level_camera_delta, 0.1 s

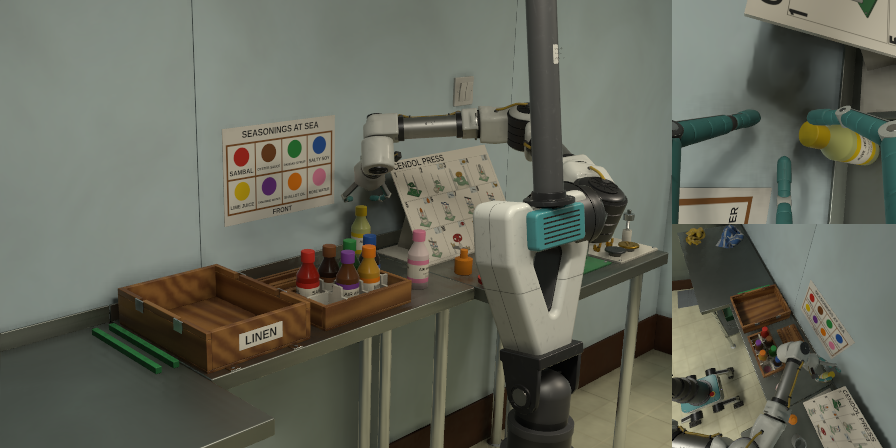R 72 544 2282, -10 50 86, 7 86 -50, 54, tips 0 -34 200, 29 17 199, -28 17 199. Base. Camera 1555, 0 27 96, 100 -1 0

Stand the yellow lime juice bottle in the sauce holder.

R499505517501507500499t500500500i500501500m500500500
